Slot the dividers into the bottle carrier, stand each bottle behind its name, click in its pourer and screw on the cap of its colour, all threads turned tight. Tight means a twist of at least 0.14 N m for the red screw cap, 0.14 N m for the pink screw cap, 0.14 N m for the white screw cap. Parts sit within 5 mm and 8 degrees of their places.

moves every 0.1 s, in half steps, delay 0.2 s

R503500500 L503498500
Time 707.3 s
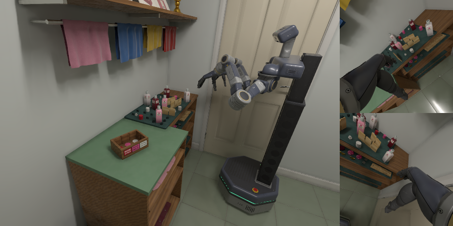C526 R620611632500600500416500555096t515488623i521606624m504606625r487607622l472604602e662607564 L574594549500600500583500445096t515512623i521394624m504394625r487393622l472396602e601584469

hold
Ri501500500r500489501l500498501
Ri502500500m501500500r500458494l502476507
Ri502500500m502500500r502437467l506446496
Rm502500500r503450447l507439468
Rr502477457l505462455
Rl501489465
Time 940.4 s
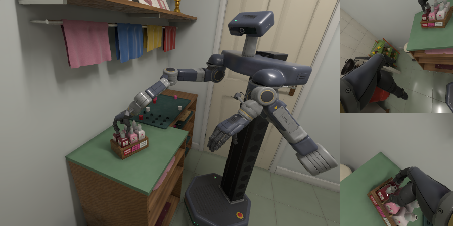C526 R441628450495600502406494534042t515519624i524575625m506576625r490541562l478540556e505565510 L559603393500600500597500526096t515512623i521394624m504394625r487393622l472396602e637601371

R505458519r500500502l500500502
R509452549l500500502e490466551
R514456578r500499501e489464581
R516474601e494472600
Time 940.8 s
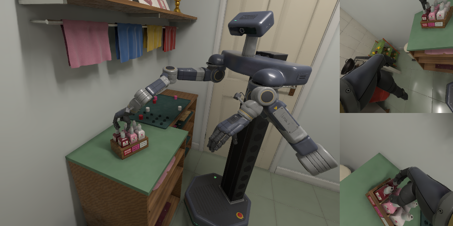C526 R441622453494600502406494533041t515519624i523575625m506575625r490541565l478540558e503560516 L559603393500600500597500526096t515512623i521394624m504394625r487393622l472396602e637601371

R519494608498502499500
R519510608
R518516605e514500594
R517518603501502498500e523496593
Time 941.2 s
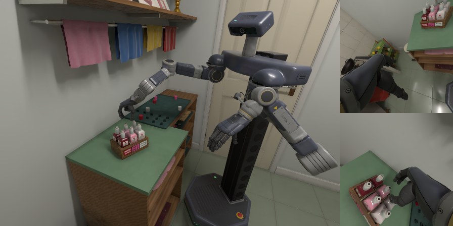C526 R445618475494600502406494534041t515519624i523575625m506575625r490540566l478539559e503557540 L559603393500600500597500526096t515512623i521394624m504394625r487393622l472396602e637601371

R517518603e528502589
R518520605500502497500e533502586
R518520605e540498584
R517520606e546502580
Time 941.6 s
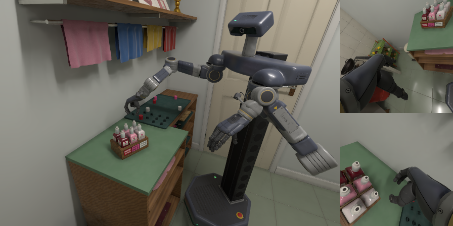C526 R448622497495600502407495535041t515519624i523575625m506575625r490540566l478539559e509556560 L559603393500600500597500526096t515512623i521394624m504394625r487393622l472396602e637601371

R518520605500502500500e549504576
R520518603498502499500e555502572
R517518603e558504568
R518520605500502497500e561506562
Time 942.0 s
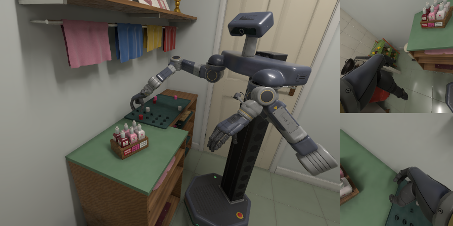C526 R452627520496600502407496536041t515519624i523575625m506575625r490540566l478539559e521557577 L559602393500600500597500526096t515512623i521394624m504394625r487393622l472396602e637601371

R518520605e563504556
R517520603e563500549
R518520602500502500500e561500542
R518518602e561502536
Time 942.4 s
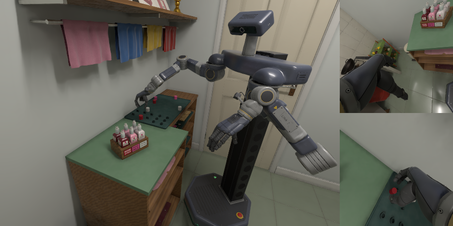C526 R456632546497600501407497537041t515519624i523575625m506575625r490540566l478539559e535557590 L559603393500600500597500526096t515512623i521394624m504394625r487393622l472396602e637601371

R517518603498502499500e557504531
R518520605e554506526
R518520605e552502521
R520520603501502498500
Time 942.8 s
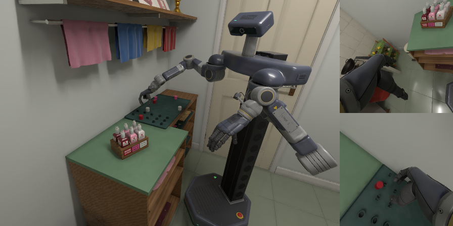C526 R459636566498600500408498538041t515519624i523575625m506575625r490540566l478539559e548558598 L559602393500600500597500526096t515512623i521394624m504394625r487393622l472396602e637601372

R518518602
R518518602498502499500e535502510
R520518603
R518518605500502500500
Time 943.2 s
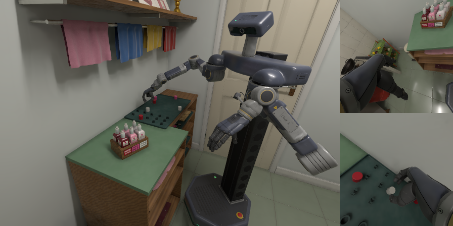C526 R462641589499600501408499539041t515519624i523575625m506575625r490540566l478539559e557559601 L559602393500600500597500526096t515512623i521394624m504394625r487393622l472396602e637601371

R518520602
R518518602e515526504
R518518602500502500500
R516520601
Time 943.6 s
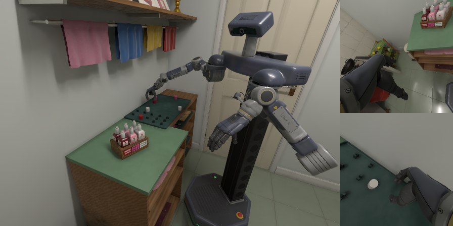C526 R466645612500600500409500540041t515519624i523575625m506575625r490540566l478539559e563563602 L559602393500600500597500526096t515512623i521394624m504394625r487393622l472396602e637601371

R517522596
R514520578503500500500
R511516553
R507508526
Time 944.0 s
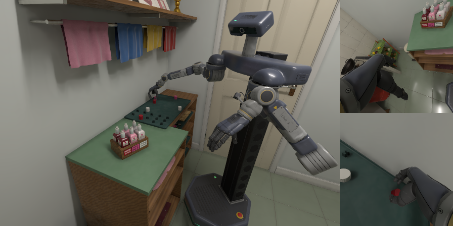C526 R469650634500600499409500542041t515519624i523575625m506575625r490540566l478539559e563574602 L559602393500600500597500526096t515512623i521394624m504394625r487393622l472396602e637601371

hold
hold
hold
hold
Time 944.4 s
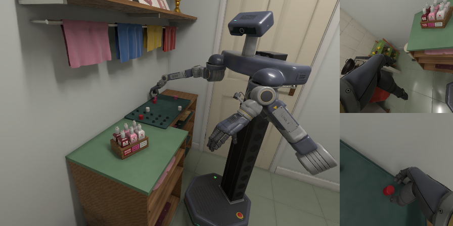C526 R470652639500600500409500541041t515519624i523575625m506575625r490540566l478539559e563577601 L559602393500600500597500526096t515512623i521394624m504394625r487393622l472396602e637601371

hold
R503498497
hold
R503496497
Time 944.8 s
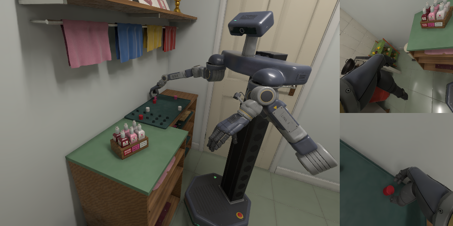C526 R470652639500600500409500541041t515519624i523575625m506575625r490540566l478539559e563576601 L559602393500600500597500526096t515512623i521394624m504394625r487393622l472396602e637601371

hold
hold
hold
R503514500e493504499
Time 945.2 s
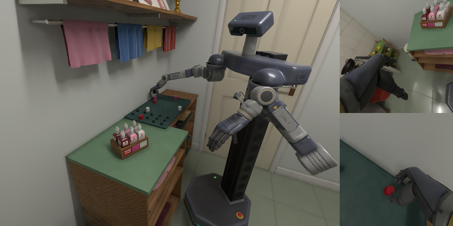C526 R470652639500600500409500541041t515519624i523575625m506575625r490540566l478539559e563576601 L559602393500600500597500526096t515512623i521394624m504394625r487393622l472396602e637601371

R503528500
R502534501
R502530501
R501518498
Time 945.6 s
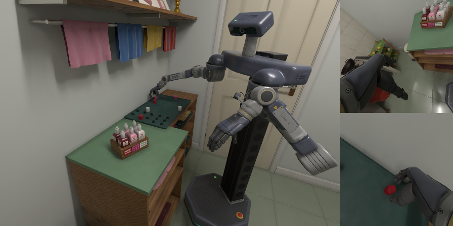C526 R470656639500600500409500541041t515519624i523575625m506575625r490540566l478539559e562579600 L559603393500600500597500526096t515512623i521394624m504394625r487393622l472396602e637601371

hold
hold
hold
Rt500504500i500495500m500495500
